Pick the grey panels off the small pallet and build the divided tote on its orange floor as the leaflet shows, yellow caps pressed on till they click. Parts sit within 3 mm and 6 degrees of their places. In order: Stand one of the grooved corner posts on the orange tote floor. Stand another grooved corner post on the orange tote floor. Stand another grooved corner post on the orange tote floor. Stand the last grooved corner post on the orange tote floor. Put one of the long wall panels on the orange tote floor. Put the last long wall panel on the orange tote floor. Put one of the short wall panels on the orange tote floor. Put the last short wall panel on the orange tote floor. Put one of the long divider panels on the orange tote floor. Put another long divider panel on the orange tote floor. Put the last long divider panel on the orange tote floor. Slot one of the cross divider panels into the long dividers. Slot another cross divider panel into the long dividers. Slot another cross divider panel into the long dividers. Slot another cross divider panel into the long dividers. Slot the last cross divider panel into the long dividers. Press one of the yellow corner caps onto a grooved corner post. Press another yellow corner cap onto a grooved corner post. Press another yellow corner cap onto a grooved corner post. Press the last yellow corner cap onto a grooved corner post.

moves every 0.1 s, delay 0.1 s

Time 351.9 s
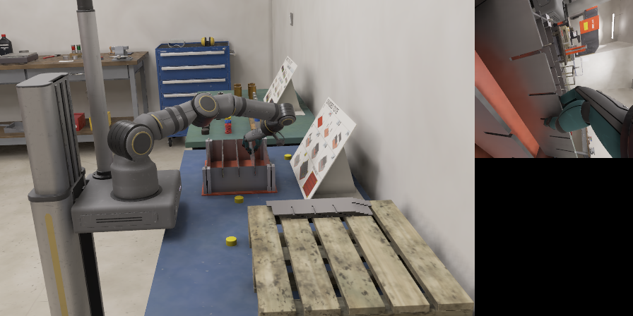C519 R509644686494585552401490504000t512534604i521544605m505546605e471590627

hold
R500499499
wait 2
R500505499
R500510499
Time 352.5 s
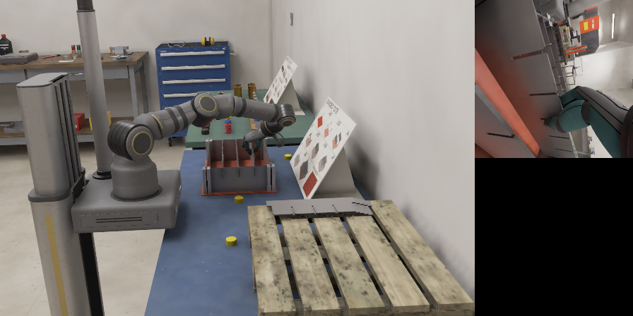C519 R509645686494585552401490504000t512534604i521544605m505546605e471591627

R500515498
R500516498
R500513498
R500509499t502513495i497492497m500494497
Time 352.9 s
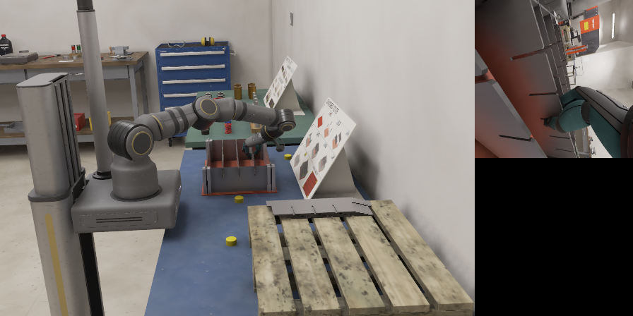C519 R509649686494585552401490504000t512534604i521544605m505546605e471593627

Rt501505499i499497499m500498499
Rt500499500i500501500m500501500
Rt500499500i500501500
Rt500498500i500502500m500502500
Rt500498500i500502500m500503500
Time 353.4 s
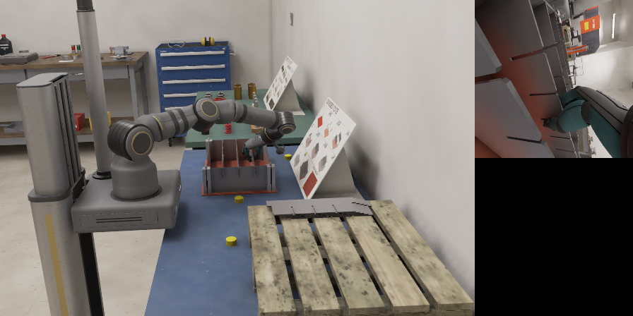C519 R509651686494585552401490504001t512532605i521545605m505547605e472594627

Rt500494500i500507500m500506500
Rt500492500i500508500m500507500
Ri499507500m500504501
Rt501496500
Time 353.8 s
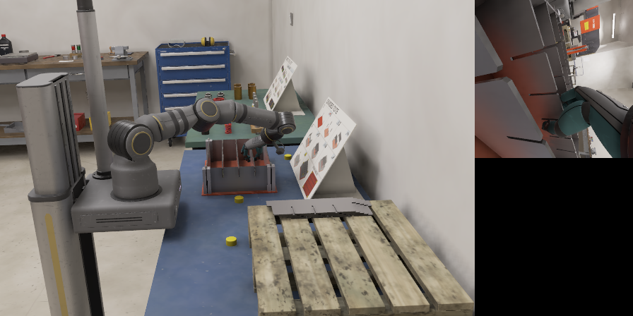C519 R509651686494585552401490504014t512526605i521552605m505554605e472594627

hold
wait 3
R500490499
R500479499500499499500t500499500i500502500m500502500
R501466497497498495500t500493500i500507500m500508500
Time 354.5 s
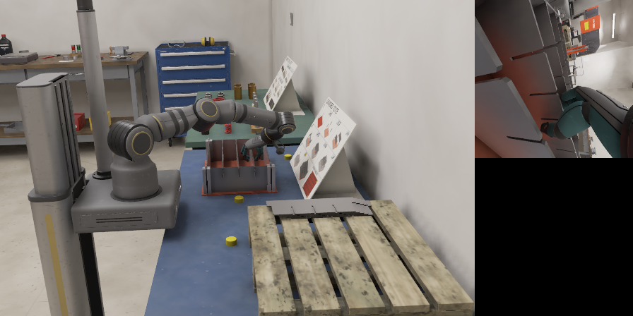C519 R509651686494585552401490504018t513524605i520554605m505554606e472594627

R504459493494495489500t500489500i500511500m500511500
R511461483488492479500
R519467471484489470500
R529473457482487467500e471469512
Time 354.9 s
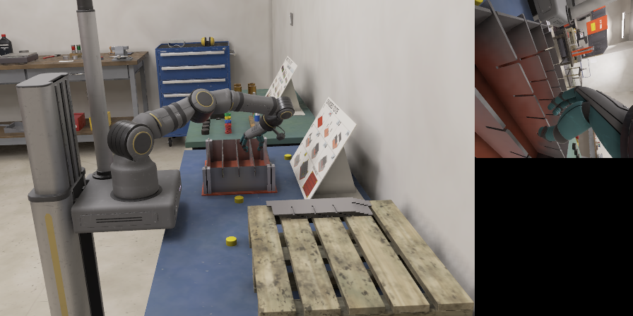C519 R511638683503589545400505499037t513514605i520565605m505565606e466583630

R536477446481487467500
R540481439482488470500
R542485436484489474500
R542487435485489477500
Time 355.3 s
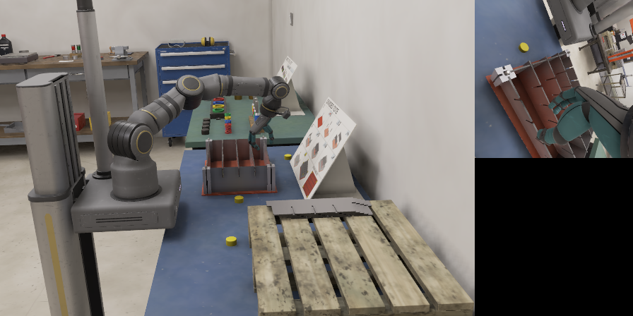C519 R522632669528591531407534483040t513513605i520566605m505565606e460576632

R543489434485489480500
R543490434486490482500
R543492433486490484500
R543493433486490485500
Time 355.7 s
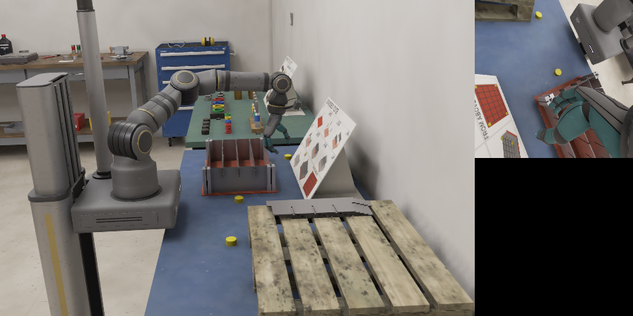C519 R536628648546586521421551466040t513513605i520566605m505565606e458573632

R543494432486490486500
R543494432486490488500
R543494431486490489500
R542495431486490491500
